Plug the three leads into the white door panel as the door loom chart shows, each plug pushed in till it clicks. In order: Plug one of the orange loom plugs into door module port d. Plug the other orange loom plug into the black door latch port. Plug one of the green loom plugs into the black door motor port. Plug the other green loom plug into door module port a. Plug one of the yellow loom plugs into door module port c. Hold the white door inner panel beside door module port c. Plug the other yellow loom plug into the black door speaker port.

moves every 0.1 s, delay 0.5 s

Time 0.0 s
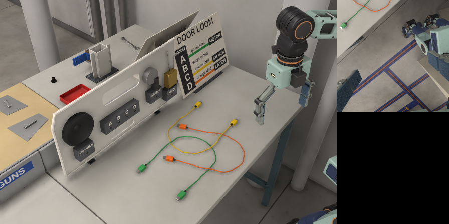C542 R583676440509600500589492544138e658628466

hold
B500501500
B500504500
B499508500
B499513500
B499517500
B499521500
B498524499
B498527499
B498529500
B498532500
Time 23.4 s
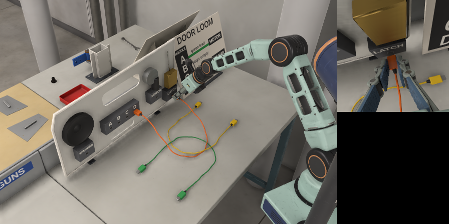C542 R513759568455581538564499577019e594653489

R491500508
R490500509
R489500509
R499501501501500501500
hold
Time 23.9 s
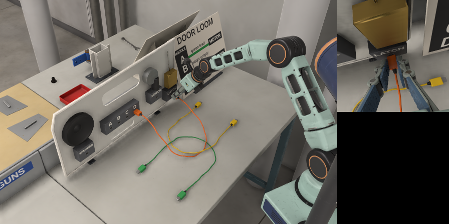C542 R511759569456581537564500577019e593655490

hold
hold
hold
hold
R500500500500500500500
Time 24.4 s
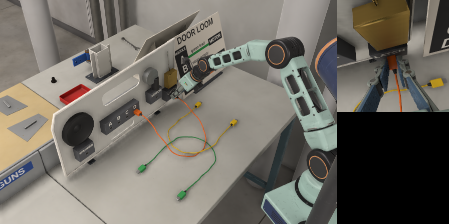C542 R511759569456582537564500577019e593655490

hold
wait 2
R500501500500500500510
R500501500500500500509
hold
hold
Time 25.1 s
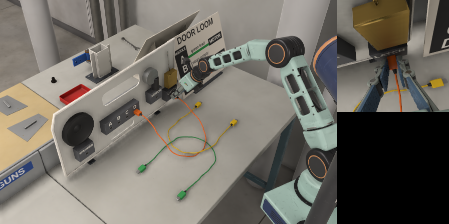C542 R511759569456582537564500577019e593655490

R502497499
R507485494501500501500
R514472488501499502500
R522461480501494501500
R522460472500488500516
R509468460500480500500
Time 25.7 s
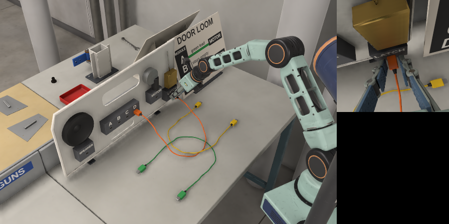C542 R511760569456582537564500577028e593654489

R492480448499473499500
R477493444499469499500
R468502444499469499500
R465506445499469500500
R465506444499468500500
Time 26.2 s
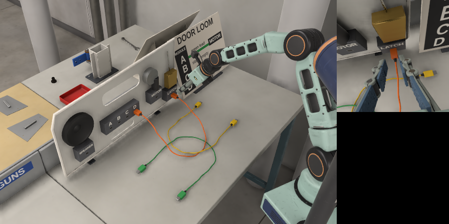C542 R520743559450580533555499584035e611642482

R466506445499469500500
R466506445499469500500
R466506445500470500500
R467506446500470500500
R466506445500470500500
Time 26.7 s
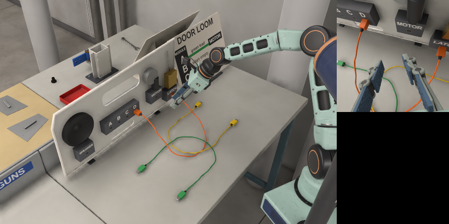C542 R506741529442581502502499600044e615647489

R468511449500472500500
R473524455500475500500
R480539467500482500500
R489548482500490500500
R496548495
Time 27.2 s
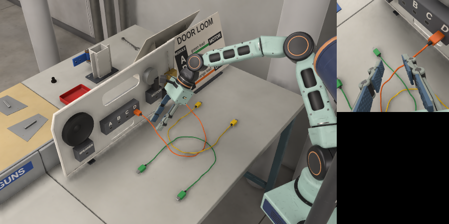C542 R489745499451582470447500585044e600659497

R500540501
R501529501500501501500
R500515500
hold
hold
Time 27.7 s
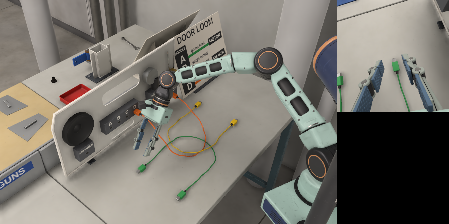C542 R478763481465582455422500562044e584676499

hold
R501501500
R502503500
R502504500
R501505500499501500492
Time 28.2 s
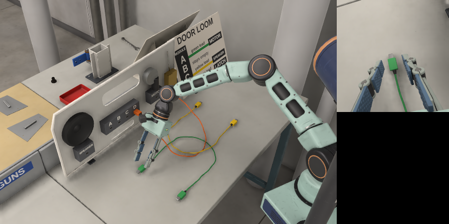C542 R478773481464582456422499563044e583680501

R501505499
R501505499
R501504500
R501505500
R500505500
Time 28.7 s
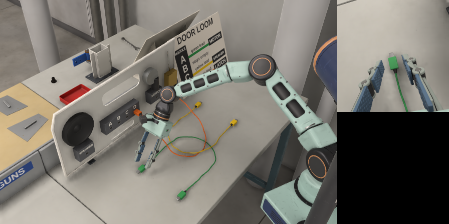C542 R479774481464582456422499563044e583681501

R500505499
R500504500
R500504500
R499503500
R499503500
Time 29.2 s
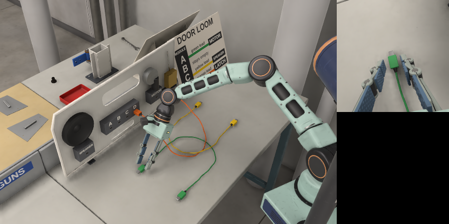C542 R479777481463582455423500563036e583682502

R500503500
R500503500
R500503500
R500500500
hold
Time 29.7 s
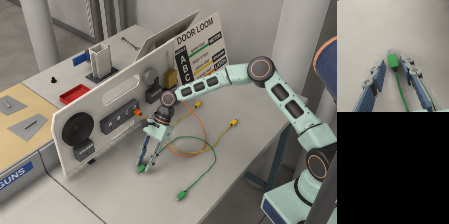C542 R479779481463582455423500563036e583683502

hold
hold
hold
hold
R499500500
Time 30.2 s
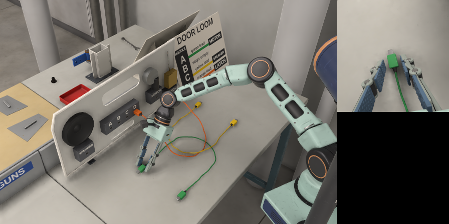C542 R479779481463582455423500563036e583683502

R498500499500500499494
hold
hold
hold
R501500500500500500470
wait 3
R499497500
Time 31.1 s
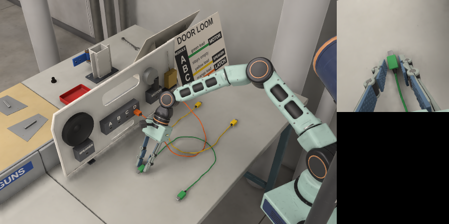C542 R478779480464582455423501563030e582683502

R500484500
R500469500
R501454500
R501446501500501500500
R505443509500508500500
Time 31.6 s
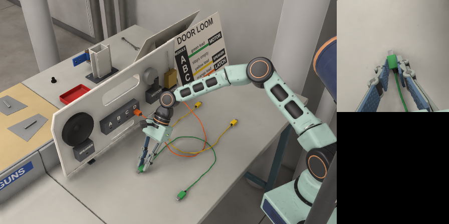C542 R479779480464582455423501563019e582683502

R509447519499515500500
R514463531499524500500
R517480539499530500500
R519489542500533500500
R519491542500533500500
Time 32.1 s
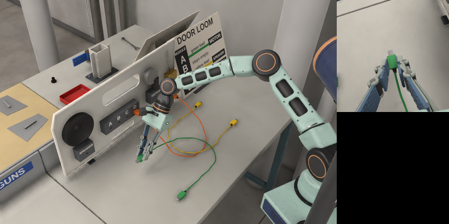C542 R479758481463582457424500565019e588668497

R518492542500533499500
R518493542500533499500
R519493543501533499500
R520492543501534499500
R520492542500534499500
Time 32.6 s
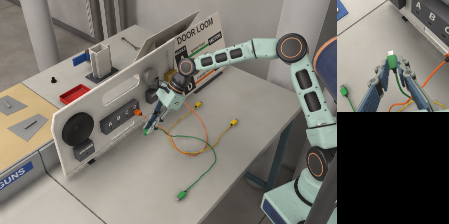C542 R487743500446582480466500594019e603650489

R518495542500533499500
R513506541501529499500
R505518537501523499500
R498525526501514499500
R494526513
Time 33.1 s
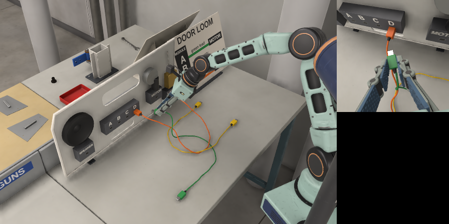C542 R497738524445582515528501596019e602638474

R495516504501501500500
R498506500
hold
hold
R500501500
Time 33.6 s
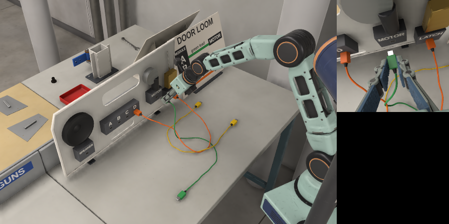C542 R501745542456582536564501577019e589641470

hold
hold
hold
hold
hold
R500499502
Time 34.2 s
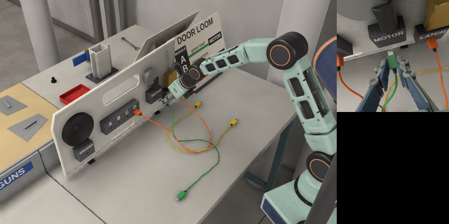C542 R500748542456582536564500577019e588642470

R499499504501500501500
R498499505
R498498506501500501500
R498498506501500501500
R497499505501500501500
R496499504
R496500503
R496500503
R496500504
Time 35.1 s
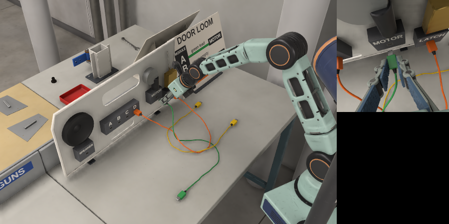C542 R499747545455581538564500577019e588643471

R496500504
R495500504
R495500504
R494500505
R494500505
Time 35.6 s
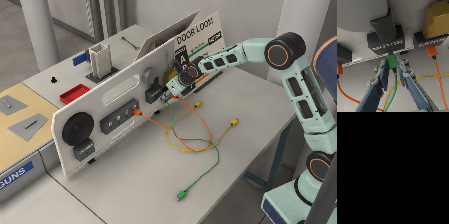C542 R497747547454580538564500577019e586644473

R493500506
R492500507
R491500508
R491500508
R490500509
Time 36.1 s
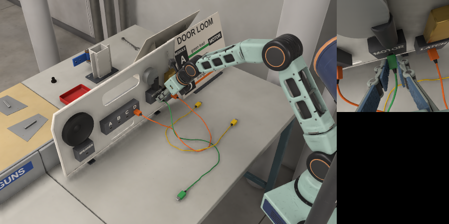C542 R495747548455581538564500577019e585646474

R489500510
R498502502501500501500
R499501501
hold
R498501502
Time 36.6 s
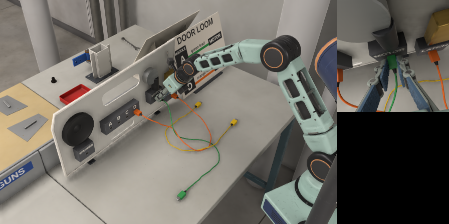C542 R494747549456582537564500577019e584647475

hold
hold
R499501500500500500500
hold
hold
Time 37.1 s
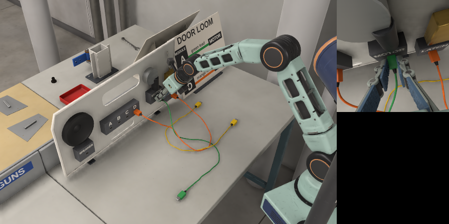C542 R494747549455581537564500577019e584646474

hold
R500500500
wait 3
R500500500500500500510
R500500500500500500509
hold
hold
R501499500
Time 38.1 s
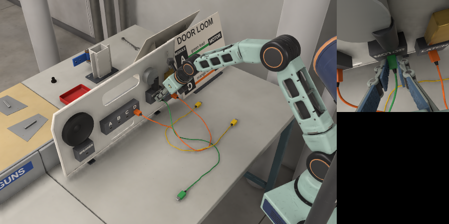C542 R494747549455581537564500577019e584646474

R505489495501500502500
R512479489501499502500
R524479477501493501500
R532487466500486500516
R528501456499480499500
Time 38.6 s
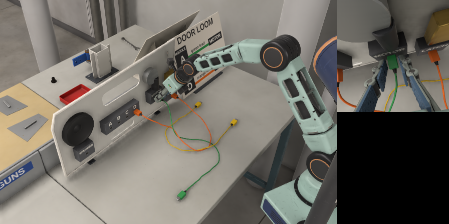C542 R494747549455581537564500577028e584646474

R517511447499474499500
R508517442499472499500
R506518440499471500500
R505519440499471500500
R505519441499471500500
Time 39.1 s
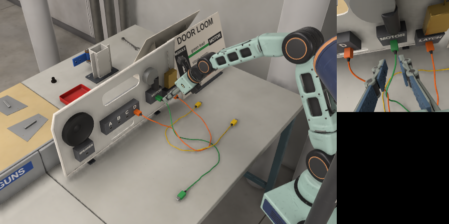C542 R507740535448580530549500587035e603636471

R505519441499471500500
R505519441499471500500
R506519442499471499500
R506519441500471499500
R506519441500472500500
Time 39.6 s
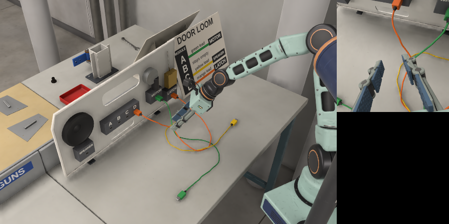C542 R511750503441581500500500600044e618639481

R505519442500473500500
R505520447499474499500
R505521453500477499500
R504523468500484499500
R502523482500492500500
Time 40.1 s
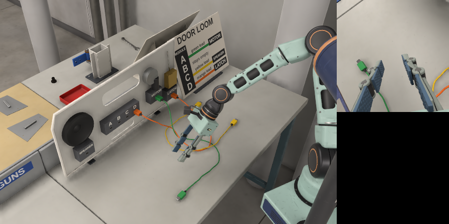C542 R515760471450582471449499586044e619649492

R501515494499497500500
hold
hold
hold
hold
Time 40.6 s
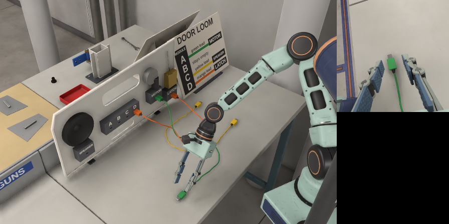C542 R517772450464582456423500564044e608659499

hold
R500501500
R501503499501501500500
R501504499
R501505499
R501505499500501500492
R501505499
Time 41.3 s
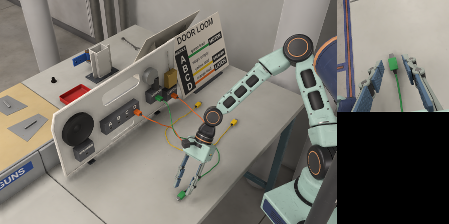C542 R517773450464582455422501563044e608660500

R501505499
R501505500
R500505501
R500504500
R500504500
